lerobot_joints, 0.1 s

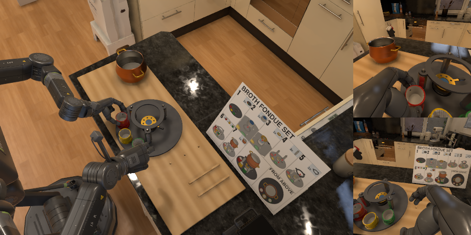R joints 109 84 -106 128 73 -47 74, 421 -266 216, 11 51 -85, 98 -20 0, 61, tips 15 9 124, 24 84 126, 6 84 125, -10 41 66, -21 39 60. L joints 58 18 -81 111 11 -97 133, 467 -27 79, 37 -44 -82, -76 -64 0, 42, tips 14 -18 124, 24 -75 125, 6 -74 126, -10 -43 56, -22 -42 51. Torso joints 388. Base. Camera 312 -687 1074, 30 45 -84, 84 -54 0
{"right_j1.pos": 108.8, "right_j2.pos": 84.4, "right_j3.pos": -106.3, "right_j4.pos": 127.9, "right_j5.pos": 72.6, "right_j6.pos": -47.2, "right_j7.pos": 73.7, "right_grip.pos": 63, "right_thumb_x.pos": 15.3, "right_thumb_y.pos": 8.9, "right_thumb_z.pos": 124.3, "right_index_x.pos": 24.0, "right_index_y.pos": 84.4, "right_index_z.pos": 125.6, "right_middle_x.pos": 6.3, "right_middle_y.pos": 84.5, "right_middle_z.pos": 125.3, "right_ring_x.pos": -10.1, "right_ring_y.pos": 40.5, "right_ring_z.pos": 65.7, "right_little_x.pos": -21.2, "right_little_y.pos": 39.4, "right_little_z.pos": 59.6, "left_j1.pos": 57.9, "left_j2.pos": 17.5, "left_j3.pos": -80.8, "left_j4.pos": 110.9, "left_j5.pos": 11.3, "left_j6.pos": -96.7, "left_j7.pos": 133.5, "left_grip.pos": 44, "left_thumb_x.pos": 14.2, "left_thumb_y.pos": -17.6, "left_thumb_z.pos": 124.3, "left_index_x.pos": 23.6, "left_index_y.pos": -75.1, "left_index_z.pos": 125.5, "left_middle_x.pos": 5.9, "left_middle_y.pos": -74.1, "left_middle_z.pos": 125.7, "left_ring_x.pos": -10.1, "left_ring_y.pos": -42.7, "left_ring_z.pos": 55.8, "left_little_x.pos": -21.8, "left_little_y.pos": -41.5, "left_little_z.pos": 51.0, "t1.pos": 387.8, "forward.pos": 0.0, "left.pos": 0.0, "turn_left.pos": 0.0}

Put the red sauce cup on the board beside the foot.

{"right_j1.pos": 108.8, "right_j2.pos": 84.4, "right_j3.pos": -106.3, "right_j4.pos": 127.9, "right_j5.pos": 72.6, "right_j6.pos": -47.2, "right_j7.pos": 73.7, "right_grip.pos": 63, "right_thumb_x.pos": 15.4, "right_thumb_y.pos": 8.3, "right_thumb_z.pos": 124.3, "right_index_x.pos": 24.0, "right_index_y.pos": 84.6, "right_index_z.pos": 125.6, "right_middle_x.pos": 6.3, "right_middle_y.pos": 84.6, "right_middle_z.pos": 125.3, "right_ring_x.pos": -10.2, "right_ring_y.pos": 40.6, "right_ring_z.pos": 65.9, "right_little_x.pos": -20.8, "right_little_y.pos": 39.4, "right_little_z.pos": 59.6, "left_j1.pos": 58.0, "left_j2.pos": 17.0, "left_j3.pos": -81.0, "left_j4.pos": 110.2, "left_j5.pos": 11.7, "left_j6.pos": -97.2, "left_j7.pos": 132.9, "left_grip.pos": 28, "left_thumb_x.pos": 14.7, "left_thumb_y.pos": -29.7, "left_thumb_z.pos": 122.3, "left_index_x.pos": 23.2, "left_index_y.pos": -68.6, "left_index_z.pos": 124.5, "left_middle_x.pos": 5.8, "left_middle_y.pos": -67.4, "left_middle_z.pos": 123.8, "left_ring_x.pos": -10.2, "left_ring_y.pos": -42.8, "left_ring_z.pos": 55.5, "left_little_x.pos": -21.5, "left_little_y.pos": -41.5, "left_little_z.pos": 51.0, "t1.pos": 387.8, "forward.pos": 0.1, "left.pos": -0.2, "turn_left.pos": 0.0}
